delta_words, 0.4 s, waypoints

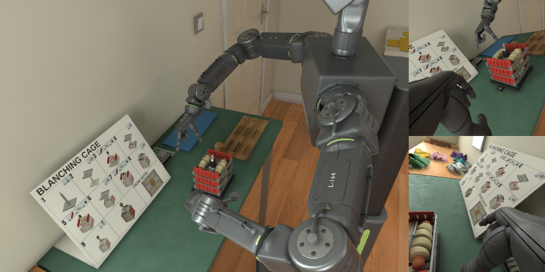R -94 722 934, 20 90 -38, -88 0 -47, 60, tips 13 -10 103, 12 89 104, 5 37 62, -8 34 55, -18 33 50. L -30 722 620, 20 93 31, 59 14 -79, 18, tips 14 -18 90, 14 -61 91, 5 -36 62, -8 -34 56, -18 -33 50. Base. Camera 855, -3 59 81, 100 5 0

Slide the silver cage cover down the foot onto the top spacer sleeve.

R left 38 down 25 away 38 cw 15 close 21t500517490i500487496m500500499r500500500l500500499 L open 1t500500500i500500500m500500500r500500500l500500500 B500500500
